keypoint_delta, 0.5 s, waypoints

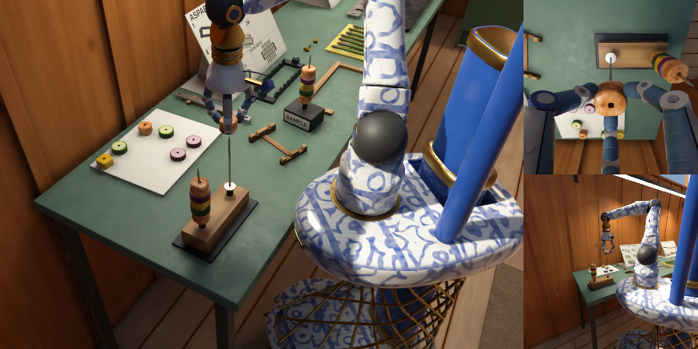R -50 606 825, 0 100 0, -85 0 -52, 33, tips 0 -24 146, 22 12 146, -21 12 146. Base. Camera 1676, 2 68 74, 100 -3 0

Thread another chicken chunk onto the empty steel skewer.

R502559500486501492512501508t500509496i489493495m510494495 B500500500
